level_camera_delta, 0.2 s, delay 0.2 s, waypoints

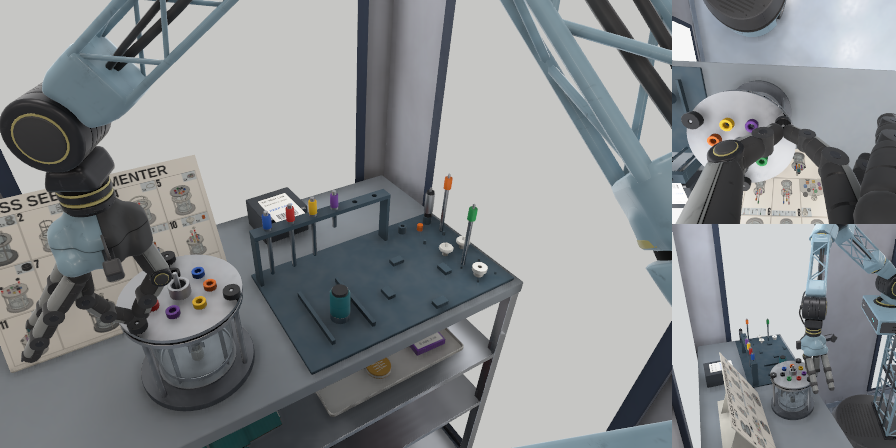R -296 469 459, 0 100 0, -88 0 -48, 0, tips 0 -13 176, 30 120 161, 0 8 178, -30 116 164. Camera 690, -1 58 82, 100 1 0

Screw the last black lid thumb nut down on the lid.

R501500500500451500500t500502500i500500500m500498499r500505495
